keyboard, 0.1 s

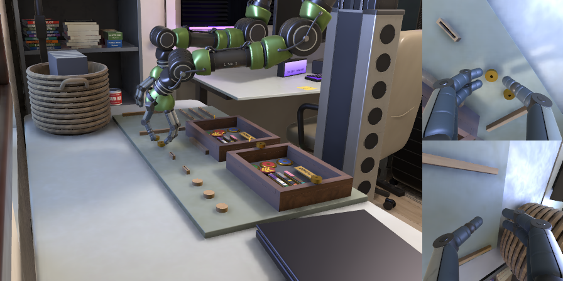R -217 363 1396, -48 84 -24, -69 -53 -49, 34, tips 0 -26 145, 12 25 147, -12 24 147. L -146 411 1194, 0 100 0, -93 0 36, 34, tips 0 26 145, 12 -25 146, -12 -25 146. Base. Camera 1196, 1 33 94, 100 -2 0

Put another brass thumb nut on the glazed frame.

R> x1 L> f3 x1
